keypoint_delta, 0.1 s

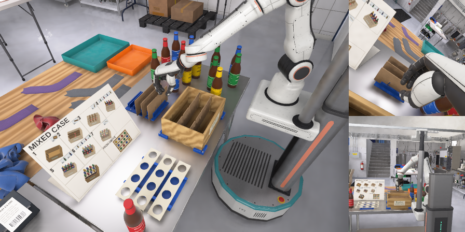R -50 697 861, -5 100 3, -88 -6 48, 13, tips 21 50 176, 34 83 178, 8 84 177, -14 57 94, -30 55 85. Base. Camera 859, 0 71 70, 100 0 0

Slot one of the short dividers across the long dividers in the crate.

R459500524491500503499500498t499501500i500499500m500500500r500500500l500500499 B500500500
